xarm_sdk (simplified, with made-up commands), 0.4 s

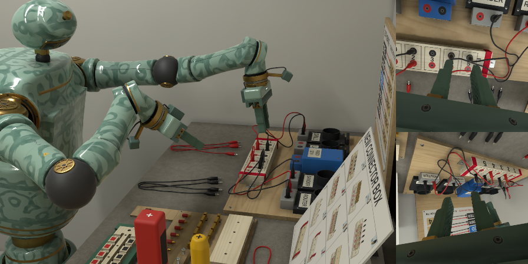R 515 -103 175, 66 39 -65, -51 86 -1, 28. L 692 68 157, 17 -5 -98, -28 -96 0, 28. Base. Camera 641 -1247 625, -10 93 -34, 100 9 -3
right.set_servo_cartesian([515.4, -102.7, 175.3, -179.5, 49.8, -148.9])
right.set_gripper_position(218)
left.set_servo_cartesian([691.8, 68.2, 157.1, 179.7, -10.0, -16.1])
left.set_gripper_position(213)
base.move(0.0, 0.0, 0.0)

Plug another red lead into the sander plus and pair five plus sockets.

right.set_servo_cartesian([515.5, -101.9, 175.2, -179.4, 49.8, -148.9])
left.set_servo_cartesian([692.0, 69.2, 157.0, 179.6, -10.1, -16.1])
base.move(1.1, -1.6, 8.6)
